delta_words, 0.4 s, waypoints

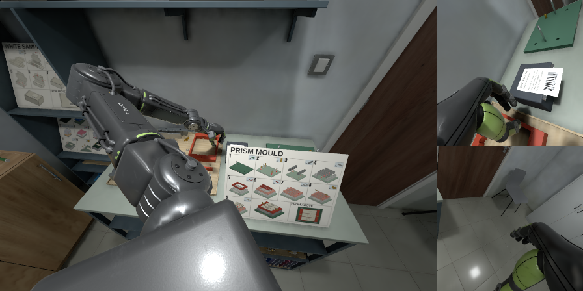R 438 222 -302, 0 100 0, 91 0 42, 96, tips 15 -12 123, 21 106 124, 4 106 125, -13 107 122, -28 104 102. L -5 501 554, 6 100 6, -77 9 -64, 22, tips 15 -28 124, 24 -65 125, 6 -65 126, -10 -40 66, -21 -39 60. Base. Head 66 43. Camera 1432, 0 68 73, 100 0 0

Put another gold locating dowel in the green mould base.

R right 0 L left 38 down 4 near 87 cw 26 open 1t500500501i500500500m500500500r500500500l500500500 B500500500
